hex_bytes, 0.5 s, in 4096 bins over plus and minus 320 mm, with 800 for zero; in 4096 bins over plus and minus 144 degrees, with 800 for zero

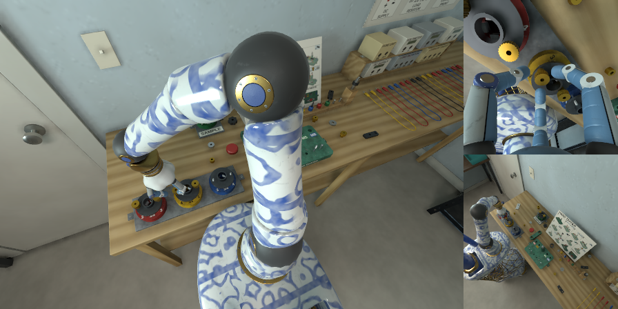R -194 584 275, 8 99 7, 77 -10 63, 36, tips 0 -26 146, 22 13 147, -23 13 146. Base. Head -22 55. Camera 675, 0 82 57, 100 0 0

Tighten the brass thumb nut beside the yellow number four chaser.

7D980A85E800800800BE8800800800800800800800800800800800800800800
